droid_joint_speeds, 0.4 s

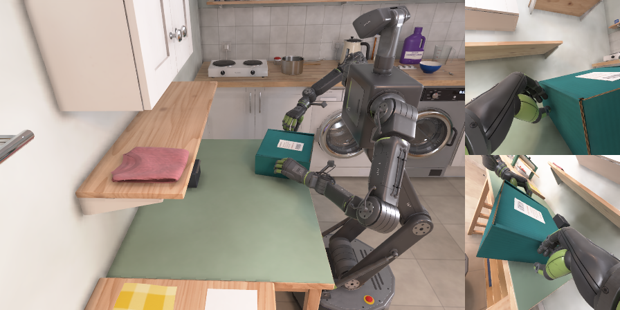R joints 93 111 -130 125 141 -26 -92, 274 -308 901, 22 27 -94, 58 73 35, 20, tips 15 29 124, 21 63 125, 4 65 125, -13 66 122, -28 67 109. L joints 22 48 -81 118 -79 -34 139, 352 7 886, 40 -72 -58, -69 18 -70, 14, tips 15 -32 124, 21 -61 125, 4 -61 125, -12 -62 121, -28 -64 109. Torso joints 459. Base. Camera 498 1143 1625, 5 -86 -51, -100 -5 -3

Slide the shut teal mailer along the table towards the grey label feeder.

[0.00, -0.02, -0.01, 0.01, 0.00, 0.02, 0.00, 0.77, 0.000, 0.000, 0.000, -0.001, 0.004, 0.001, 0.002, -0.003, -0.002, 0.000, 0.000, 0.000, 0.000, 0.000, 0.000, 0.00, -0.01, 0.00, 0.01, 0.02, -0.01, -0.03, 0.85, 0.000, 0.000, 0.000, 0.000, 0.000, 0.000, 0.000, 0.000, 0.000, 0.000, 0.000, 0.000, 0.000, 0.000, 0.000, 0.000, 0.000, 0.000, 0.000]
